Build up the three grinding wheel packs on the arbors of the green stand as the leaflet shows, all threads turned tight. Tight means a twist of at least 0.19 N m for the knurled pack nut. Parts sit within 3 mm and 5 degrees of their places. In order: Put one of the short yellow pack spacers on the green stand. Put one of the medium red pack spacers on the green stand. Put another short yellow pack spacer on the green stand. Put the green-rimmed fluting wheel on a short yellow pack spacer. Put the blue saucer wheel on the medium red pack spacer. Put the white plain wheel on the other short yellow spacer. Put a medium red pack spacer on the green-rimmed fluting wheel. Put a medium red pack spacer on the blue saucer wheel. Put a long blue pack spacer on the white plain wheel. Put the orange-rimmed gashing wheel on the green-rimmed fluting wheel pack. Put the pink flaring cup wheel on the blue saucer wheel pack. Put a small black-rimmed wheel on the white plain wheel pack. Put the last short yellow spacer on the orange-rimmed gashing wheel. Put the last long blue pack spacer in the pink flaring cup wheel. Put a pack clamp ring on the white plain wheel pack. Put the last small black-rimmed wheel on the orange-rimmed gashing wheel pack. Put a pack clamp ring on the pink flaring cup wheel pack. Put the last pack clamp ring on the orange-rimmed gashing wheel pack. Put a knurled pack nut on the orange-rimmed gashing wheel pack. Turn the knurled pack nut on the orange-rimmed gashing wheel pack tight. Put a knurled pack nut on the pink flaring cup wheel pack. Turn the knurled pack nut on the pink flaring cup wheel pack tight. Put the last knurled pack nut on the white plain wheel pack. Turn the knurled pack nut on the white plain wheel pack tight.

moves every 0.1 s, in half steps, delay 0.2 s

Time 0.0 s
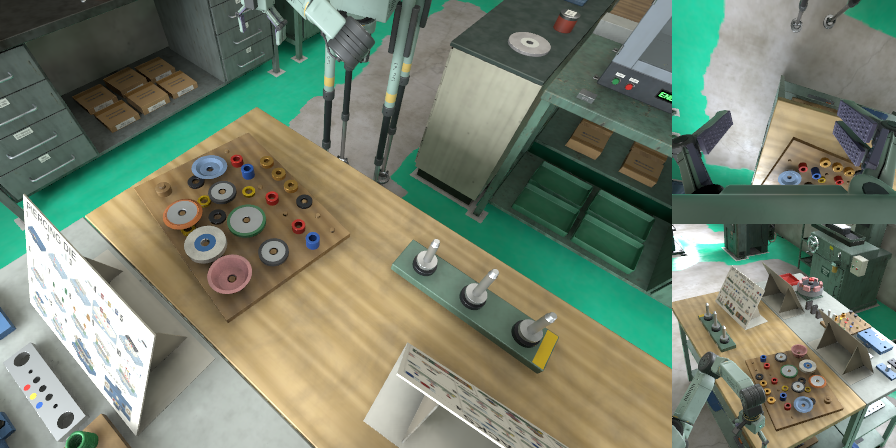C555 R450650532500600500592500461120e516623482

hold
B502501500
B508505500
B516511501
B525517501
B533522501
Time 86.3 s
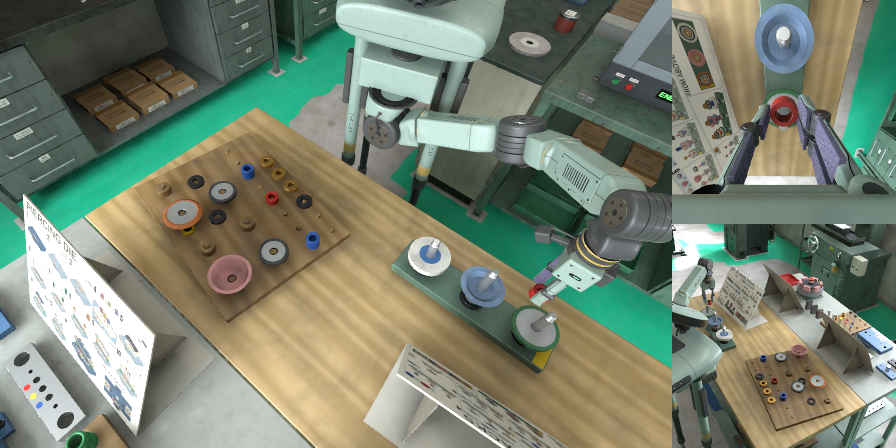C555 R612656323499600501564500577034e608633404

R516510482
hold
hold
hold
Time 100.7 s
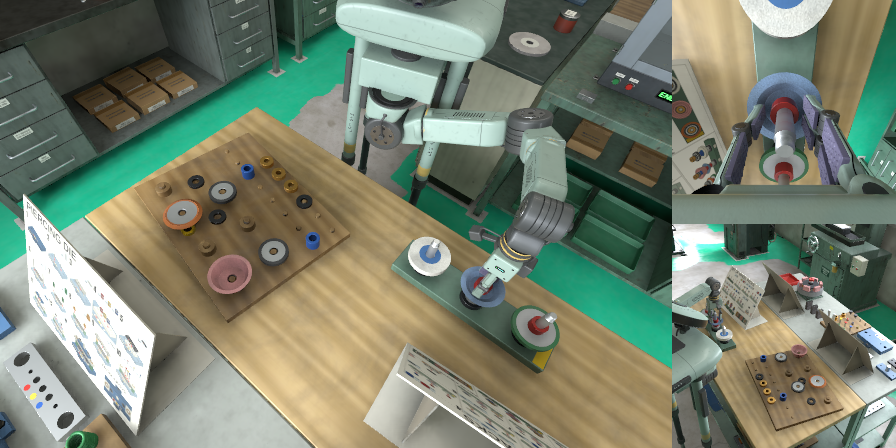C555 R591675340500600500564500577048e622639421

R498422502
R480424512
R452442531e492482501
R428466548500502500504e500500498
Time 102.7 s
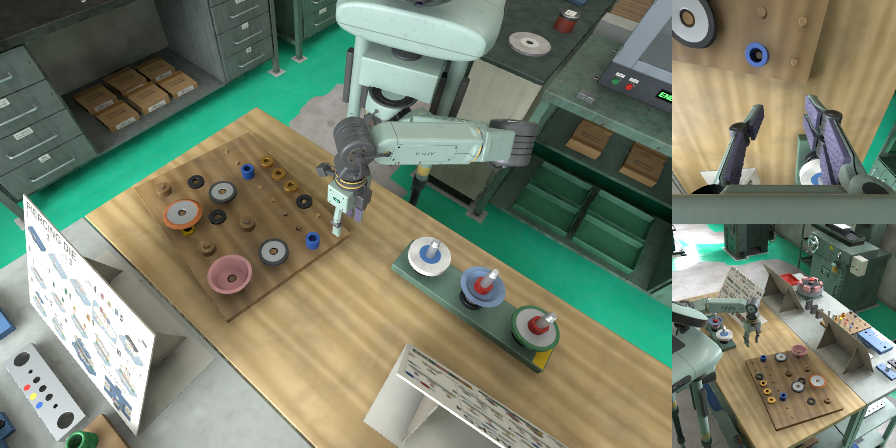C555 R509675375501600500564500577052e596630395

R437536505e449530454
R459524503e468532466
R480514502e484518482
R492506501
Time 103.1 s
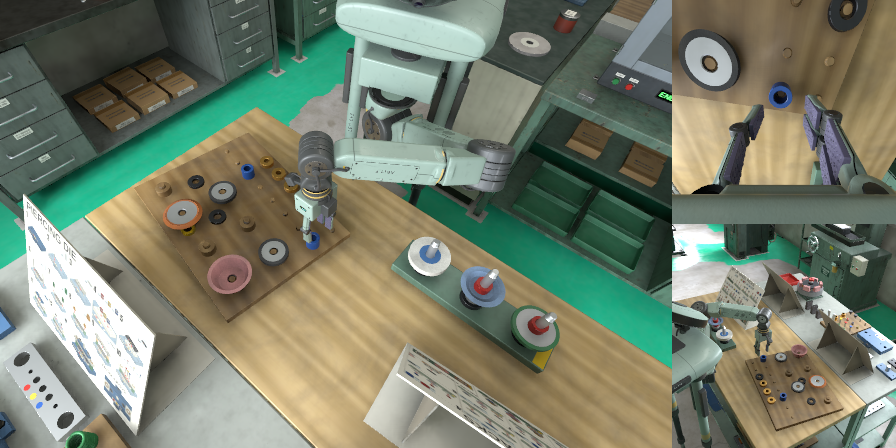C555 R496683377500600500564500577052e586633386

hold
hold
hold
hold
hold
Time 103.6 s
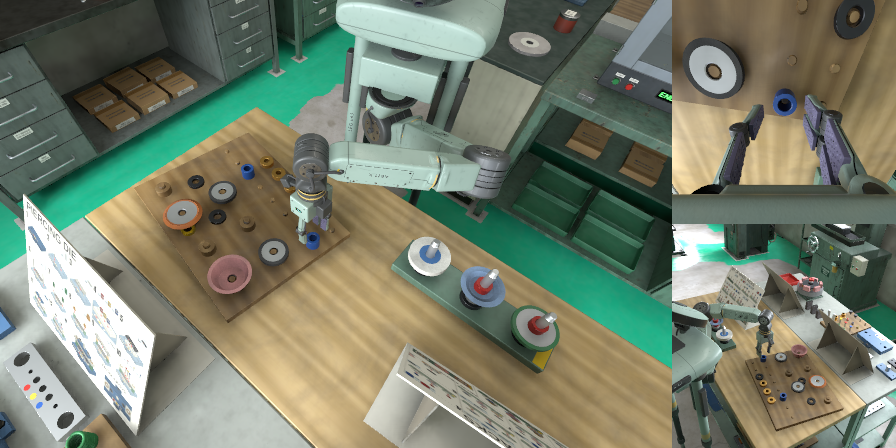C555 R494684377500600500564500577052e584636384

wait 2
R502518500
R502534502
R502538500500498500500
R502534500
R500520500
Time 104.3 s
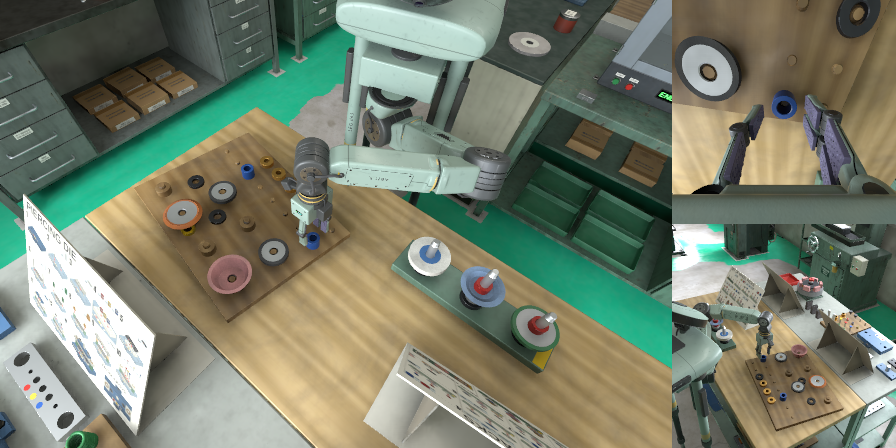C555 R495689377500600500564500577052e585638383

hold
hold
R500500500500500500470
hold
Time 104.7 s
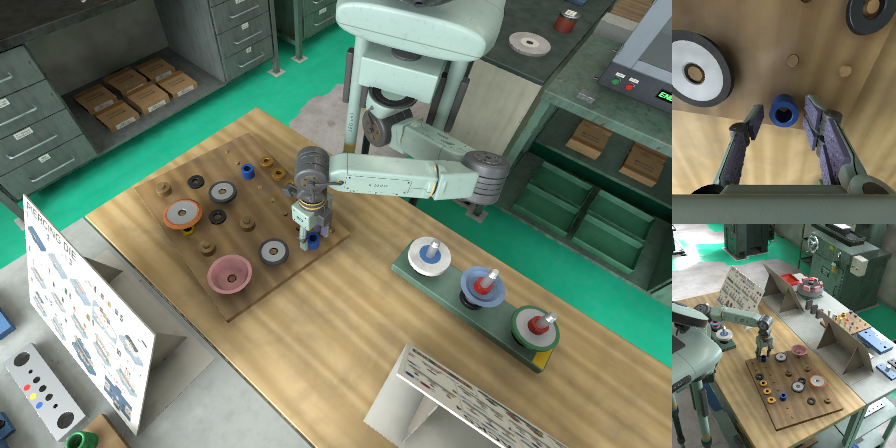C555 R495692377500600500564500577052e585639383

hold
hold
hold
hold
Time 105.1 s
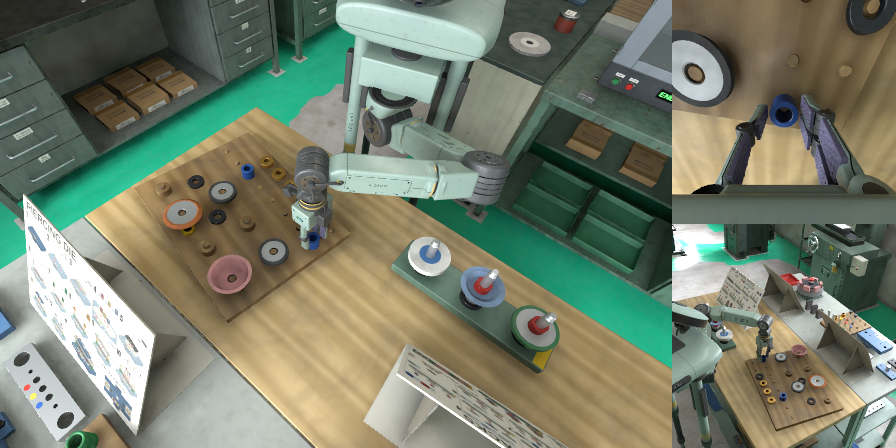C555 R495692377500600500564500577038e585639383

hold
hold
hold
hold
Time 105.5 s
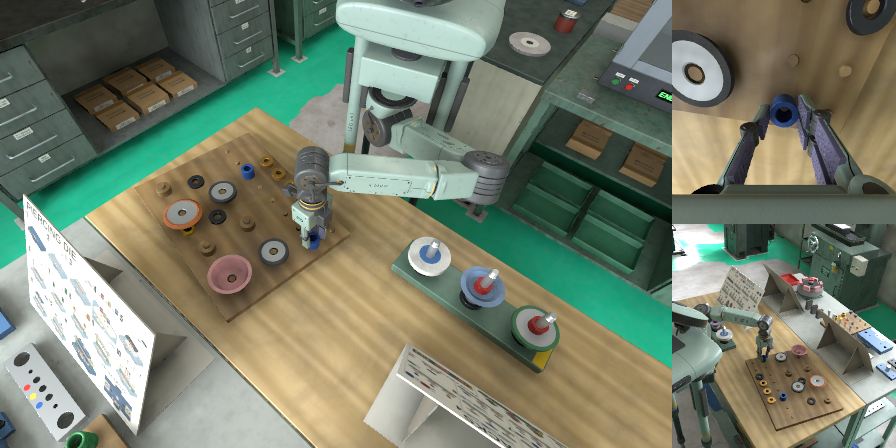C555 R495692377500600500564500577035e585639383

R500476500
R502452500
R506428501
R514420500
R541422497
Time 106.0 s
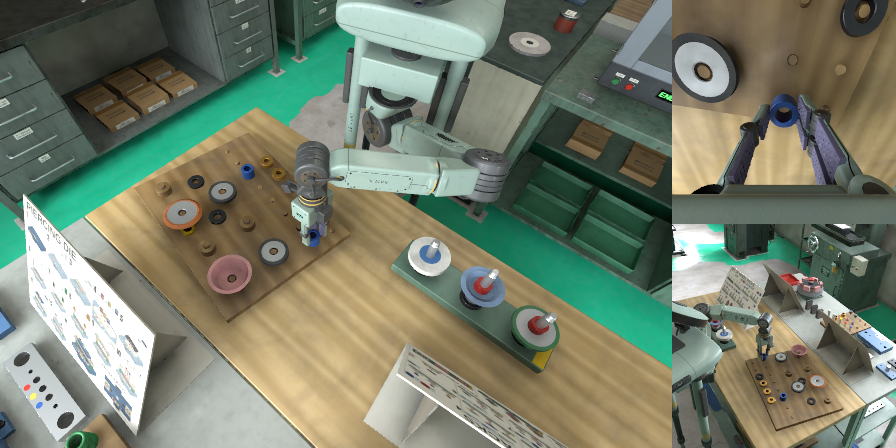C555 R495687377500600500564500577034e585637384

R569436492
R592452491
R602464490
R604468490e568512552
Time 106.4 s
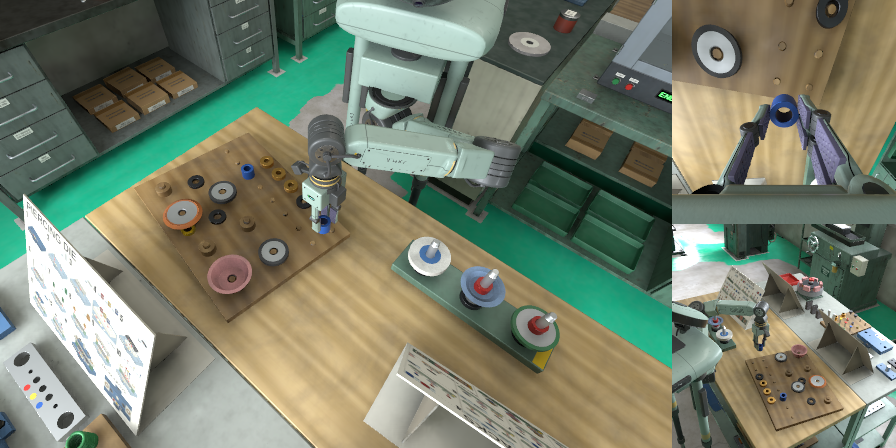C555 R506670376499600499564501577034e595633392

R608468489e568490573
R605472484e560490572
R607476481e554492573
R608482473e548494570
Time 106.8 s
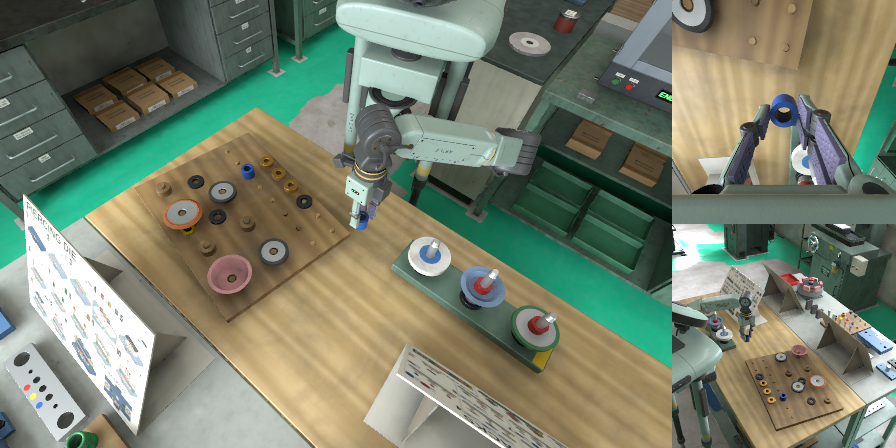C555 R528663373499600500564501577034e609633406

R607486468e538486569
R603490466500500498500e529488560
R595494463e522502539
R574498469e515508522
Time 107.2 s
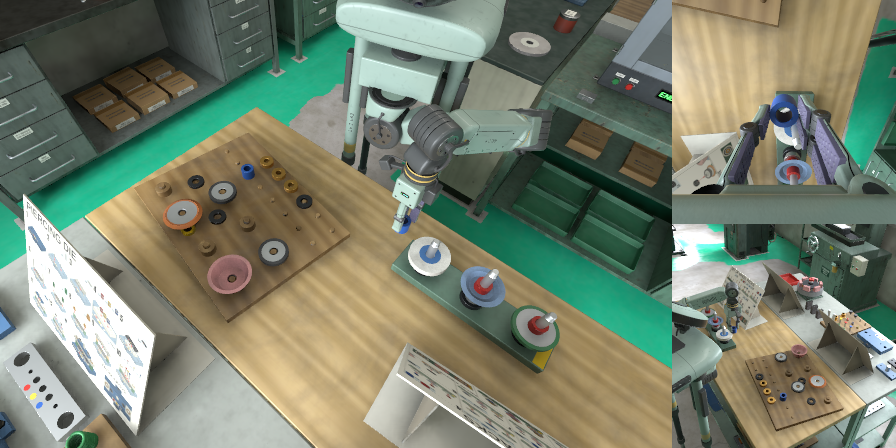C555 R548659368499600500564500577034e617632417

R551502476e508496519
R524502489e501490512
R506500497
hold
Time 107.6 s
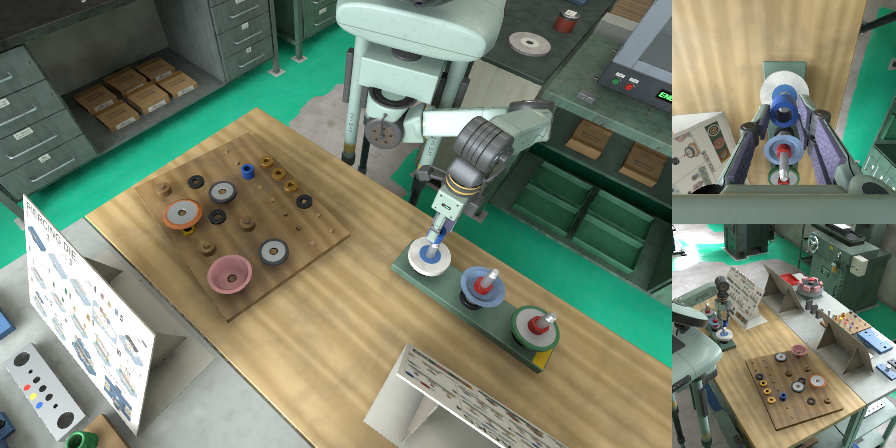C555 R565658362499600501564500577034e620632424

hold
R498512498
R498524498
R500530500
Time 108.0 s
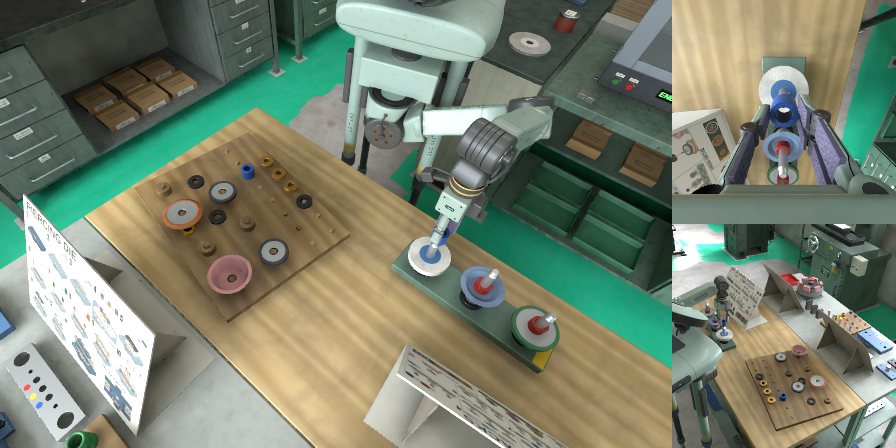C555 R566658361500600500564500577034e620632424

R500532500
R500544500
R500556500
R500548500
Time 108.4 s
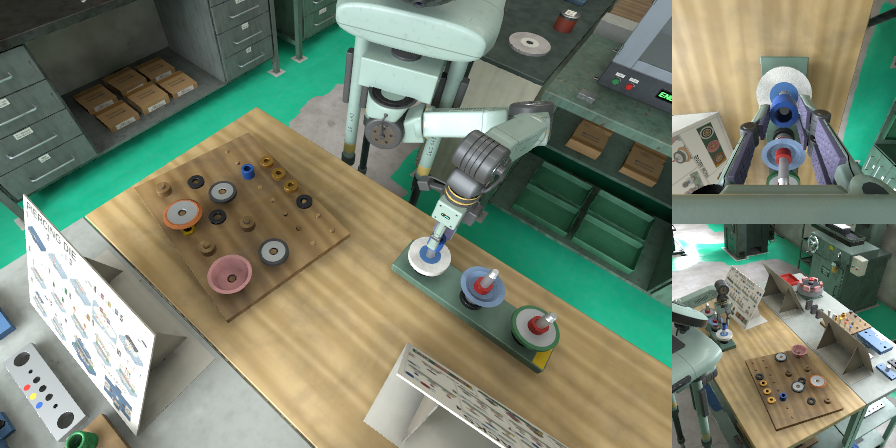C555 R566666361500600500564500577034e622635424

R500534500
R500518500
hold
hold
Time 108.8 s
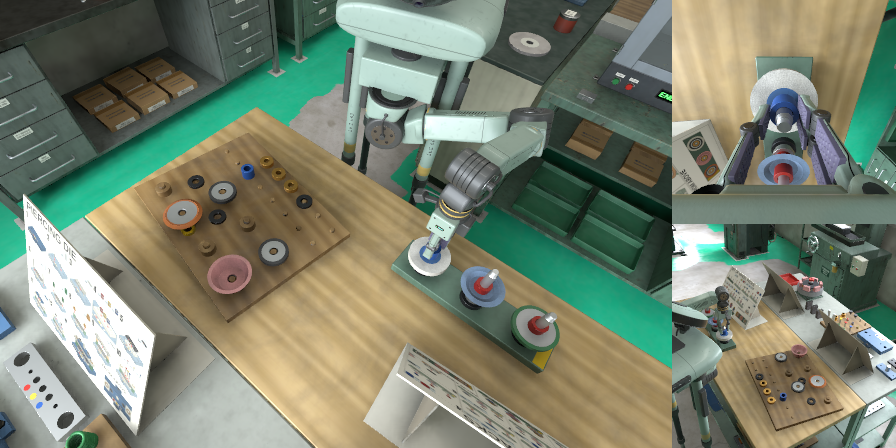C555 R566675361500600500564500577034e624640425

R500500500500500500513
hold
hold
hold
R500496500
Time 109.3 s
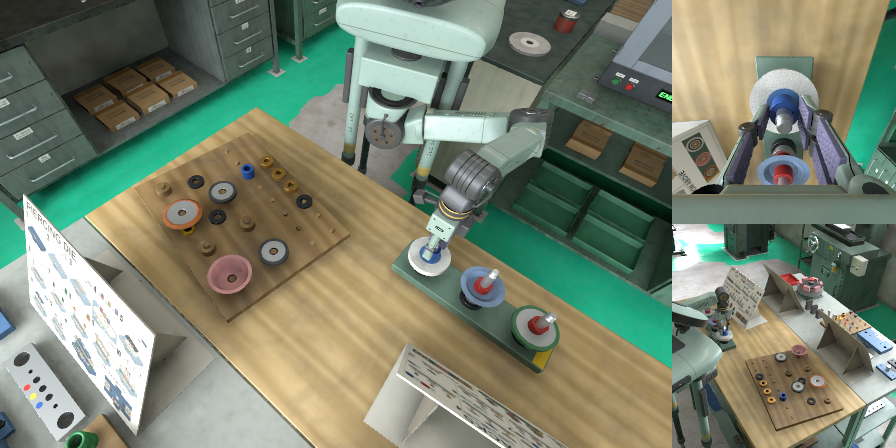C555 R566675361500600500564500577040e624641425

R500478500
R496456502
R481442508
R462438518500500500540e477454493
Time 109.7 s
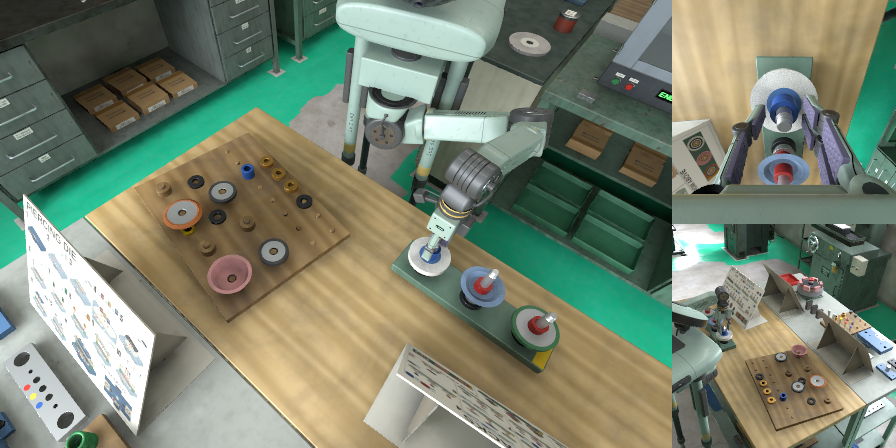C555 R566673361500600500564500577048e624640425

R434462530500500500540
R411488540500500500540e475480471
R401504538500500500540e473492456
R399510534502500500540e466494446
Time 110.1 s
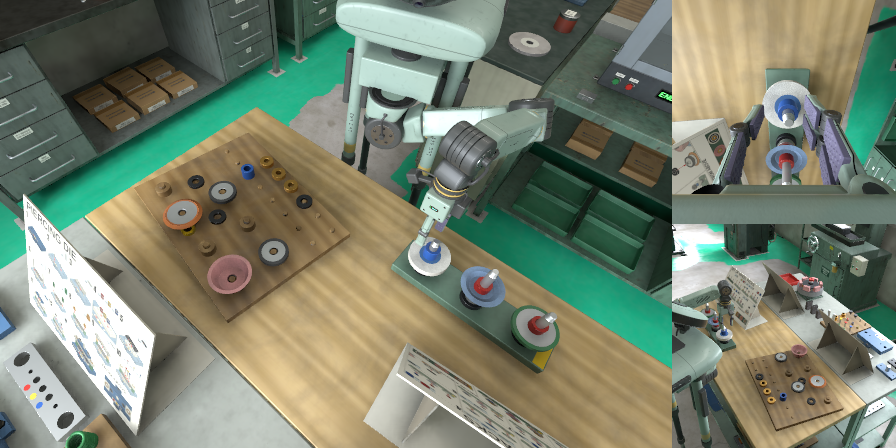C555 R557662365500600500564500577054e620632423

R398512530502500500540
R396514526500500502537
R393518521
R393522519e436500430
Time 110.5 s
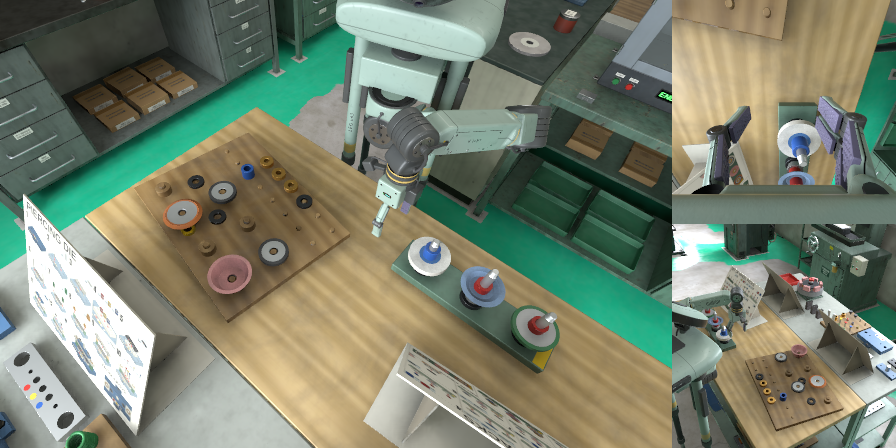C555 R536663373501600500563499577088e612629412

R395522516e431512423
R393522515e421522418
R395520516e416510431
R395520516e412500445
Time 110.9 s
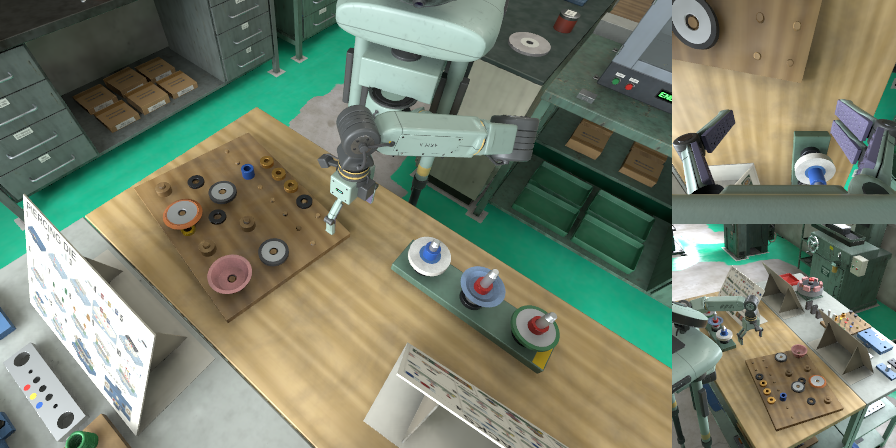C555 R513668377500600500563500577116e598627399

R393520515e404512444
R393522517e401516448
R393522515
R395520516e399512468
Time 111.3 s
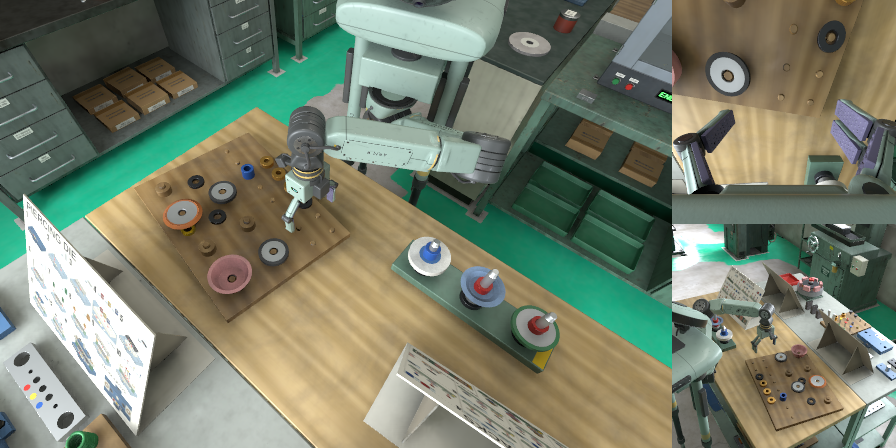C555 R490672381501600500563500577116e578629385

R395520516e395528467
R396522514e396522477
R395522516
R395520516
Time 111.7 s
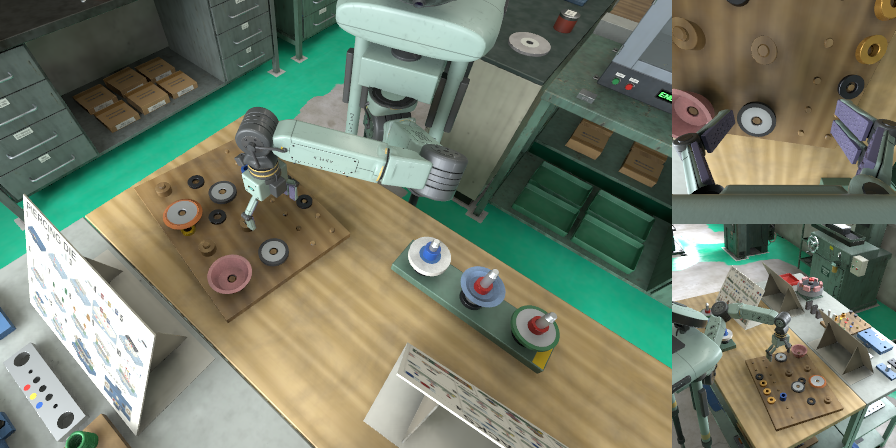C555 R464677385501600500563499577116e549633376

R393520515
R394522513
R394522513
R396520514
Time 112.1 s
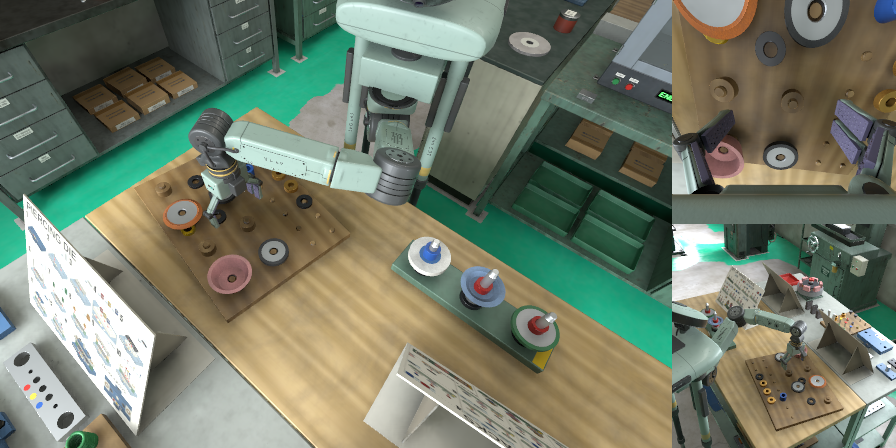C555 R444681388501600500563499577116e533633377

R398520514
R404520513
R424516509
R447512506
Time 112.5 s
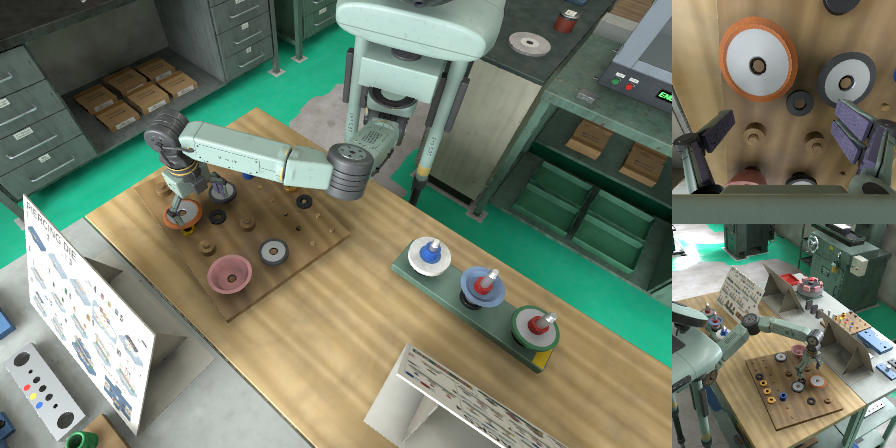C555 R421685392501600500563499577116e510637382

R469506502
R486504500
hold
R498500498500502500500
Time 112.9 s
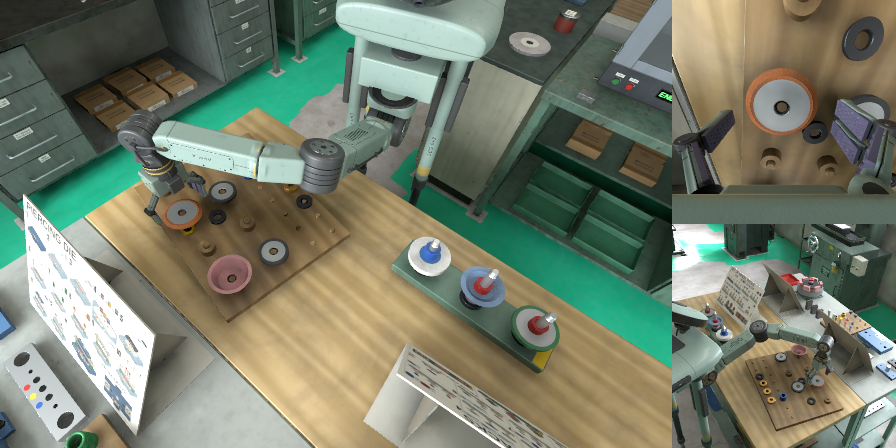C555 R409687394500600500563500577116e498639388

hold
R500500500500500500500
R500502500
R500514498
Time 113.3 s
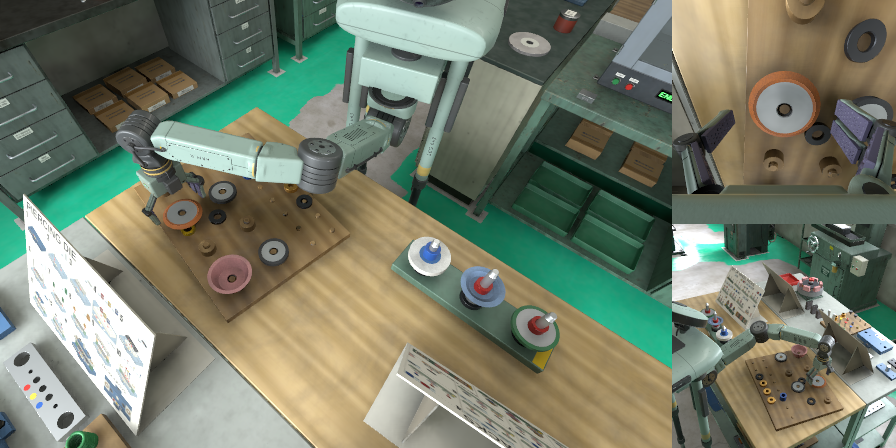C555 R408688394500600500564500577116e498639388

R502528498
R502532498
R500530500
R500518500
